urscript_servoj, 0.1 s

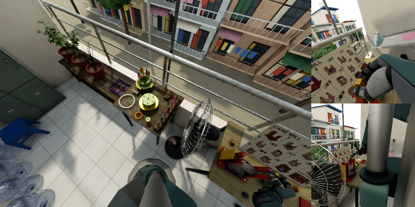R joints -50 52 105 -42 69, 463 546 218, -3 85 -53, 100 3 0, 19, tips 15 30 124, 21 64 126, 4 65 125. Torso joints 753. Base. Head 125 61. Camera -98 227 895, -28 40 -87, 82 57 0
servoj([-0.8794, 0.9042, 1.8300, -0.7325, 1.2125])
rq_move(203)
set_thumb([0.015, 0.030, 0.124])
set_index([0.021, 0.064, 0.126])
set_middle([0.004, 0.065, 0.125])
set_torso([0.753])
set_base([0.000, 0.000, 0.0000])
set_head([2.1819, 1.0638])

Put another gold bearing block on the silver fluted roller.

servoj([-0.8788, 0.9330, 1.8270, -0.7770, 1.2575])
rq_move(243)
set_thumb([0.016, 0.040, 0.122])
set_index([0.021, 0.057, 0.123])
set_middle([0.004, 0.062, 0.124])
set_base([0.000, 0.000, 0.0001])
set_head([2.1802, 1.0637])
